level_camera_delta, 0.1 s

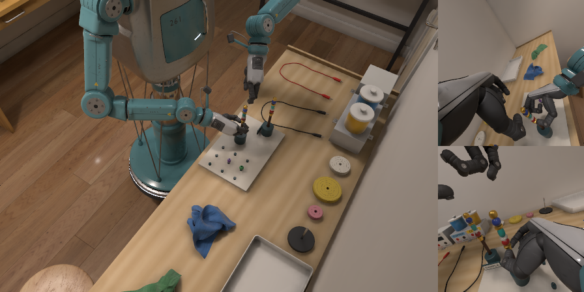R 142 1026 848, 70 50 51, 59 0 -81, 0, tips 18 34 107, 19 54 109, 7 44 63. L 139 891 853, -11 99 -13, -10 12 99, 33, tips 16 -14 110, 15 -79 112, 6 -44 74. Base. Camera 1133, 4 81 59, 100 -5 0

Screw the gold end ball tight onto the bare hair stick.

R500500500500500500499t502514492i503486490m500500500 L500502503494485507486t501489496i501510496m500500501 B500500500
